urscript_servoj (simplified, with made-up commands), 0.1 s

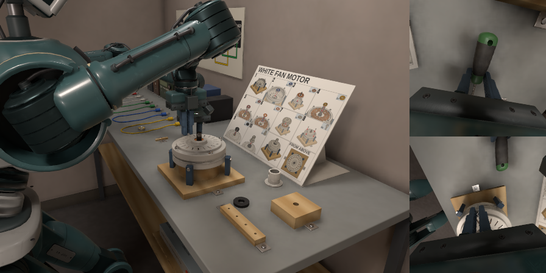R joints 113 1 -111 88 -65 72 169, 410 64 118, 0 0 -100, 100 0 0, 8. L joints 92 40 -106 90 -88 76 -44, 502 208 19, -1 1 -100, -100 5 1, 27. Torso joints 322. Base. Camera 50 -731 436, 44 82 -36, 88 -47 0
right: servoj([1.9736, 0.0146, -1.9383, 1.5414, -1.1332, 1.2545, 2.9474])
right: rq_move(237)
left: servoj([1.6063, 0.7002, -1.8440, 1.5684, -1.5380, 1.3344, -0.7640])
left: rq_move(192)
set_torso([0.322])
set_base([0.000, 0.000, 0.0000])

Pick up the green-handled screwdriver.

right: rq_move(244)
left: servoj([1.6061, 0.7001, -1.8436, 1.5678, -1.5364, 1.3343, -0.7655])
left: rq_move(255)
